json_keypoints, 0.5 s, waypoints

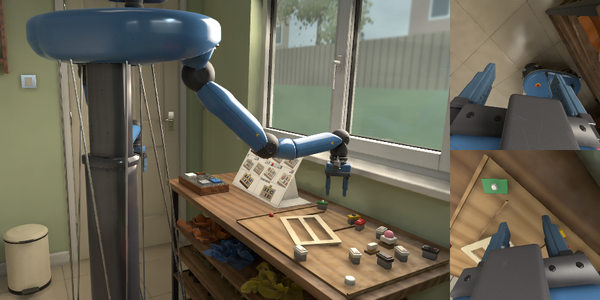R 433 -678 107, 0 0 -100, 17 -98 0, 55. L 534 348 78, 0 0 -100, 0 -100 0, 94. Base. Camera -1094 -753 548, 92 34 -18, 35 -94 2
{"right": {"points": [433.2, -677.8, 226.7, 426.7, -641.0, 106.6, 439.7, -715.0, 106.8]}, "left": {"points": [533.6, 348.2, 198.1, 533.7, 291.4, 78.0, 533.7, 405.4, 78.2]}, "base": [0.0, 0.0, 0.000]}

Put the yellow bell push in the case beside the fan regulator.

{"right": {"points": [434.7, -675.7, 227.1, 428.0, -639.4, 106.9, 441.8, -713.3, 107.3]}, "left": {"points": [535.0, 350.4, 196.3, 535.0, 293.4, 76.2, 535.0, 407.4, 76.3]}, "base": [-20.8, -23.6, 0.000]}
